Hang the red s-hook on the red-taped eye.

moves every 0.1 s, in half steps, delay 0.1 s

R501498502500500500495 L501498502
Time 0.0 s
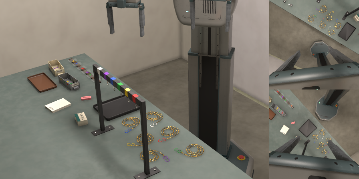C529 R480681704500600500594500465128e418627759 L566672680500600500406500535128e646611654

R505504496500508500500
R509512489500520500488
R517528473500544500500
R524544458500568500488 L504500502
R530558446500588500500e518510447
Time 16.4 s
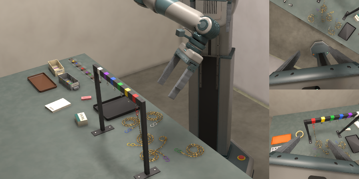C529 R515699607441578479477509597128e505632690 L566672680500600500406500535128e646611654

hold
hold
hold
hold
hold
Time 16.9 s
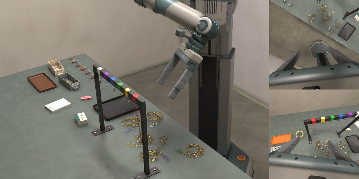C529 R515699607441578479477509597128e505632690 L566672680500600500406500535128e646611654

hold
hold
hold
hold
hold
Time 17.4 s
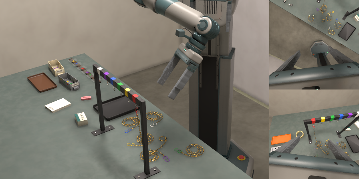C529 R515699607441578479477509597128e505632690 L566672680500600500406500535128e646611654

done
